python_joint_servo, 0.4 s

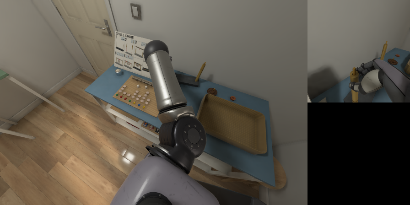R joints 115 37 -30 63 109 33 -3, 421 -699 982, 45 -57 -69, -80 -60 -3, 16, tips 12 22 105, 20 51 106, 5 52 105, -8 34 52. Torso joints 833. Base. Head -55 58. Camera 91 -60 1491, 30 -43 -85, -82 -57 0
arm.servo_j([2.001, 0.645, -0.520, 1.103, 1.909, 0.576, -0.051])
arm.gripper.move(0.016)
arm.move_thumb(0.012, 0.022, 0.105)
arm.move_index(0.020, 0.051, 0.106)
arm.move_middle(0.005, 0.052, 0.105)
arm.move_ring(-0.008, 0.034, 0.052)
torso.move(0.833)
base.move(0.000, 0.000, 0.000)
head.move(-0.961, 1.011)

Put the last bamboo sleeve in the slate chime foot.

arm.servo_j([1.994, 0.648, -0.516, 1.100, 1.907, 0.572, -0.048])
arm.gripper.move(0.023)
arm.move_thumb(0.013, 0.018, 0.105)
arm.move_index(0.020, 0.055, 0.106)
arm.move_middle(0.005, 0.056, 0.105)
arm.move_ring(-0.008, 0.034, 0.051)
